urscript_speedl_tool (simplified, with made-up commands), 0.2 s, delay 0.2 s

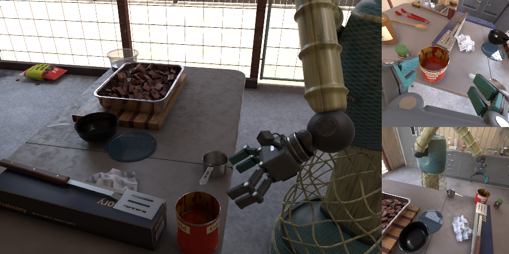R 95 481 541, -77 63 7, 14 5 99, 112. Camera 1507, 0 53 85, 100 1 0

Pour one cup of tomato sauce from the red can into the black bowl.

speedl(in_tool([-0.003, -0.013, 0.026, 0.36, -0.02, -0.35]), a=5)
rq_move(0)
